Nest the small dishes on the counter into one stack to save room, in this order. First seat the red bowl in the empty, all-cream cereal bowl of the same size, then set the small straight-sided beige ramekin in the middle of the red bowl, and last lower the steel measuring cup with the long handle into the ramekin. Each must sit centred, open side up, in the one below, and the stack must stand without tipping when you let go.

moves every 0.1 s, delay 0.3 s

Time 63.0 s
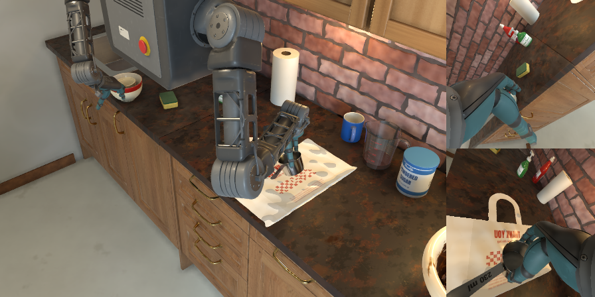C538 R547729536509598484497516599070t515505626i521590626m504590625r488587622e506668442 L387726616474593524430499429096t515509624i521397625m504397626r487397622e375606640

R459493534506496513500e492509521
R464494530505497511500e492508519
R471494525504498508500e493506516
R479496516502499506500e494504511
R487497510501499503500
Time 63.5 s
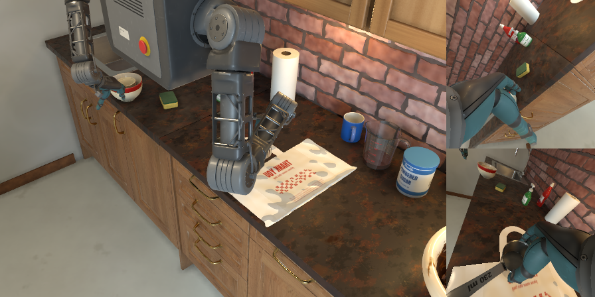C538 R524725554484599495487503599070t515505626i521590626m504590625r488587622e502673452 L387726616474593524430499429096t515509624i521397625m504397626r487397622e375606640

R494498505
hold
hold
hold
B500503500
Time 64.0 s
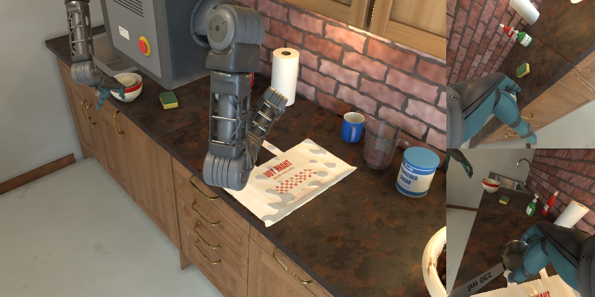C538 R516724561477597498485499599070t515505626i521590626m504590625r488587622e501674455 L387726616474593524430499429096t515509624i521397625m504397626r487397622e375606640

B500509500
B500518500
B500528501
B500537501
B500545501
B500553501
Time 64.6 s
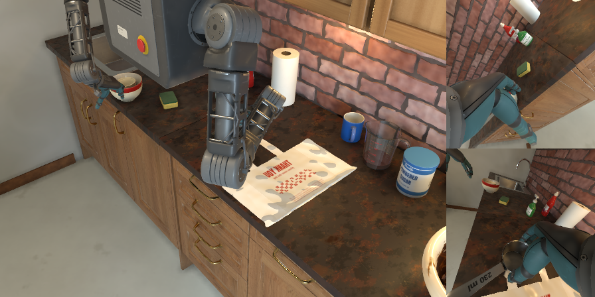C538 R513724564477597498485499599070t515505626i521590626m504590625r488587622e497674460 L384726620474593524430499429096t515509624i521397625m504397626r487397622e371606645

B500559501
B500565501
B500569501
B501572501
B501573501
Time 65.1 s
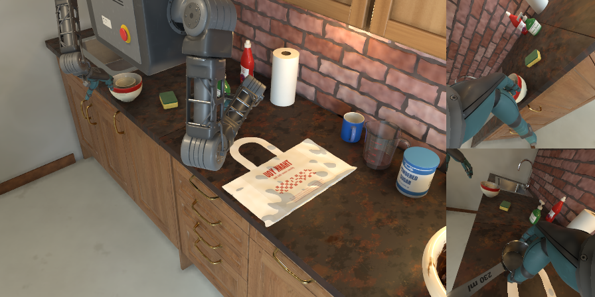C538 R497724585477597498485499599070t515505626i521590626m504590625r488587622e480674482 L367726640474593524430499429096t515509624i521397625m504397626r487397622e353606666

B500573501
B500572501
B501569501
B501566501
B500561501
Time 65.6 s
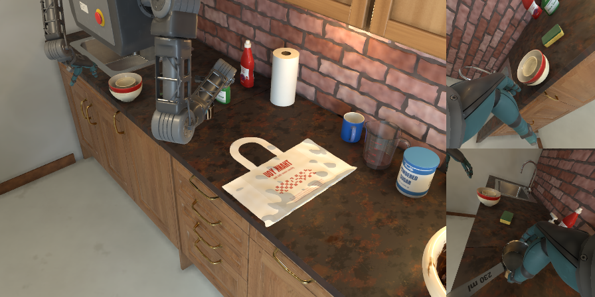C538 R473724614477597497484499599070t515505626i521590626m504590625r488587622e456674511 L344726669474593524430499428096t515509624i521397625m504397626r487397622e329606695

B500555501
B501547501
B501539501
B500530501
B500521501
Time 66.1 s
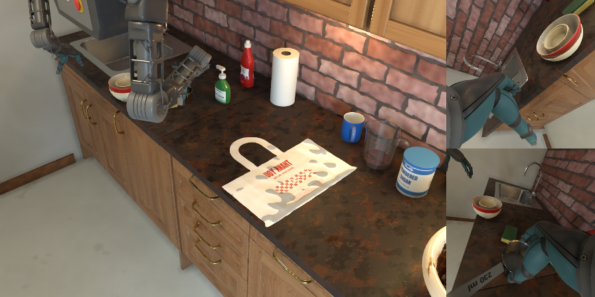C538 R453724639477597497484499599070t515505626i521590626m504590625r488587622e438674535 L323726693474593524431499428096t515509624i521397625m504397626r487397622e310606718

R501500499 B500512500
hold
hold
hold
hold
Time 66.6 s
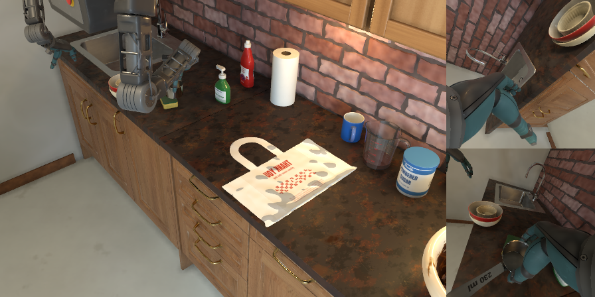C538 R445724649477597497484499599070t515505626i521590626m504590625r488587622e431674543 L316726703474593524431499428096t515509624i521397625m504397626r487397622e303606726

hold
hold
R497500502
R492499505
R483499510500499500500
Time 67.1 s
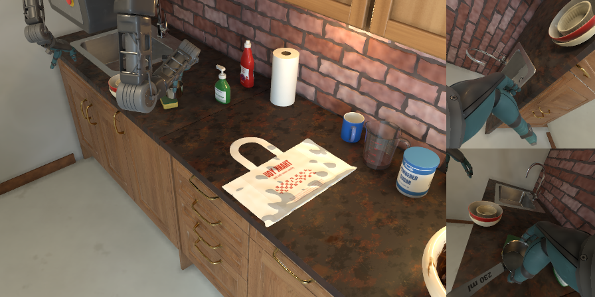C538 R446724648477597497484499599070t515505626i521590626m504590625r488587622e432674543 L316726702474593524431499428096t515509624i521397625m504397626r487397622e303606726

R475497515500498500500
R467496521500498500500e500503511
R461494525501497500500e509504512
R457492526501496500500e511505516
R455491527500496500500e514506521
